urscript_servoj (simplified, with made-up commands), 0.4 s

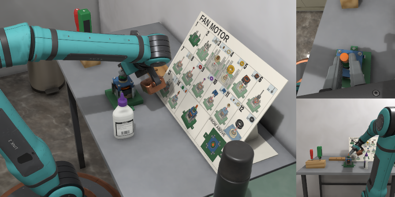R joints 15 -22 129 43 89 66, 399 67 130, -2 71 -70, 100 3 1, 14. Camera -248 -828 889, 50 60 -62, 77 -64 0
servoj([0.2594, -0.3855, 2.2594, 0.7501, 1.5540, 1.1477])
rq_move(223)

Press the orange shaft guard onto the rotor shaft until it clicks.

servoj([0.2473, -0.3900, 2.2547, 0.7318, 1.5467, 1.1659])
rq_move(200)
